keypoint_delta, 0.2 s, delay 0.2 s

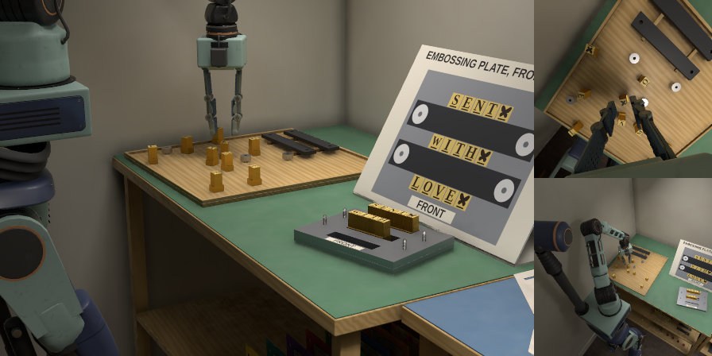R -96 416 1818, 0 100 0, 99 0 -11, 32. Base. Camera 498, 0 28 96, 100 2 0

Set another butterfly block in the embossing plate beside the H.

R500523500 B500500500
